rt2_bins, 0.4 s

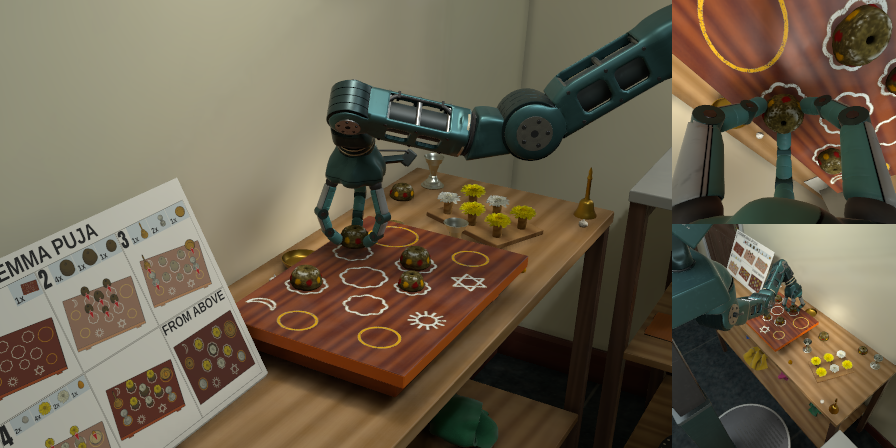R 562 223 101, 0 0 -100, -36 93 0, 42, tips 0 -30 152, 25 15 152, -24 14 152. Base. Camera -166 1531 763, 46 -79 -40, -86 -51 3

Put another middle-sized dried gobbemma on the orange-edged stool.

0 129 128 124 128 128 128 208 128 128 128 128 128 128 128 128 128 128 128 128
